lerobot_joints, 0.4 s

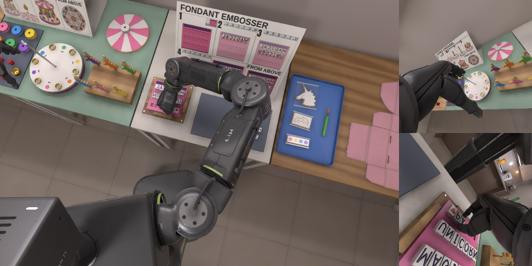R joints 82 42 -111 88 127 -68 -130, 435 -151 35, 11 23 -97, -90 43 0, 7, tips 13 25 104, 13 53 106, 6 38 53, -8 36 47, -18 35 43. L joints 132 54 -115 116 84 -70 62, 510 205 350, 0 0 -100, -100 0 0, 81, tips 13 10 103, 18 -89 104, 3 -90 105, -11 -90 102, -24 -88 86. Torso joints 780. Base. Camera 140 -239 909, 20 -2 -98, -17 -99 -1
{"right_j1.pos": 81.6, "right_j2.pos": 42.3, "right_j3.pos": -111.1, "right_j4.pos": 87.8, "right_j5.pos": 127.4, "right_j6.pos": -67.9, "right_j7.pos": -129.9, "right_grip.pos": 9, "right_thumb_x.pos": 12.9, "right_thumb_y.pos": 25.1, "right_thumb_z.pos": 104.2, "right_index_x.pos": 13.0, "right_index_y.pos": 52.8, "right_index_z.pos": 105.5, "right_middle_x.pos": 5.8, "right_middle_y.pos": 37.6, "right_middle_z.pos": 52.6, "right_ring_x.pos": -8.2, "right_ring_y.pos": 35.6, "right_ring_z.pos": 47.5, "right_little_x.pos": -18.3, "right_little_y.pos": 34.9, "right_little_z.pos": 42.9, "left_j1.pos": 132.2, "left_j2.pos": 54.4, "left_j3.pos": -114.7, "left_j4.pos": 115.9, "left_j5.pos": 83.5, "left_j6.pos": -70.3, "left_j7.pos": 61.9, "left_grip.pos": 100, "left_thumb_x.pos": 12.6, "left_thumb_y.pos": 10.3, "left_thumb_z.pos": 103.3, "left_index_x.pos": 17.8, "left_index_y.pos": -89.0, "left_index_z.pos": 104.3, "left_middle_x.pos": 3.3, "left_middle_y.pos": -89.5, "left_middle_z.pos": 105.2, "left_ring_x.pos": -10.6, "left_ring_y.pos": -90.1, "left_ring_z.pos": 102.1, "left_little_x.pos": -23.7, "left_little_y.pos": -87.9, "left_little_z.pos": 85.7, "t1.pos": 780.3, "forward.pos": 0.0, "left.pos": 0.0, "turn_left.pos": 0.0}

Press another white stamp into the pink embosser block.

{"right_j1.pos": 82.0, "right_j2.pos": 42.6, "right_j3.pos": -110.9, "right_j4.pos": 88.4, "right_j5.pos": 127.4, "right_j6.pos": -68.2, "right_j7.pos": -129.4, "right_grip.pos": 14, "right_thumb_x.pos": 12.6, "right_thumb_y.pos": 22.6, "right_thumb_z.pos": 104.2, "right_index_x.pos": 12.9, "right_index_y.pos": 56.0, "right_index_z.pos": 105.1, "right_middle_x.pos": 5.8, "right_middle_y.pos": 37.6, "right_middle_z.pos": 52.6, "right_ring_x.pos": -8.3, "right_ring_y.pos": 34.9, "right_ring_z.pos": 48.0, "right_little_x.pos": -18.1, "right_little_y.pos": 34.9, "right_little_z.pos": 42.9, "left_j1.pos": 132.2, "left_j2.pos": 54.4, "left_j3.pos": -114.7, "left_j4.pos": 115.9, "left_j5.pos": 83.6, "left_j6.pos": -70.3, "left_j7.pos": 61.9, "left_grip.pos": 100, "left_thumb_x.pos": 12.6, "left_thumb_y.pos": 10.3, "left_thumb_z.pos": 103.3, "left_index_x.pos": 17.8, "left_index_y.pos": -89.0, "left_index_z.pos": 104.3, "left_middle_x.pos": 3.3, "left_middle_y.pos": -89.5, "left_middle_z.pos": 105.2, "left_ring_x.pos": -10.6, "left_ring_y.pos": -90.1, "left_ring_z.pos": 102.1, "left_little_x.pos": -23.7, "left_little_y.pos": -87.9, "left_little_z.pos": 85.7, "t1.pos": 780.2, "forward.pos": 0.1, "left.pos": 0.1, "turn_left.pos": 0.0}
